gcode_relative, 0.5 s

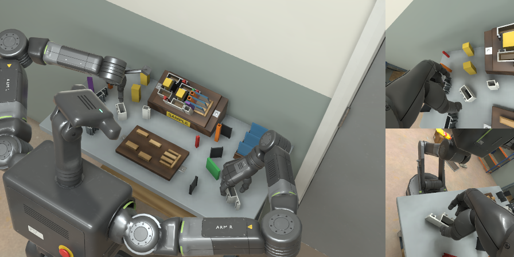R 388 -324 62, 0 0 -100, -70 71 0, 28, tips 15 17 124, 15 75 125, 6 44 73, -10 40 65, -21 39 59. L 492 178 139, 0 0 -100, -78 -62 0, 47, tips 15 -5 125, 15 -89 126, 6 -44 74, -10 -40 66, -22 -39 60. Base. Camera -345 -509 1277, 57 27 -78, 50 -86 7

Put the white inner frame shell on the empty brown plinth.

T1 G91 G1 X0.0 Y0.0 Z0.0 A0.0 B0.0 C0.0 S32.3
T1 M100 (middle) 0.0 1.0 0.5
T1 M100 (little) 0.0 1.0 0.8
T2 G91 G1 X-1.0 Y4.2 Z-64.6 A-0.1 B0.1 C7.9 S46.5
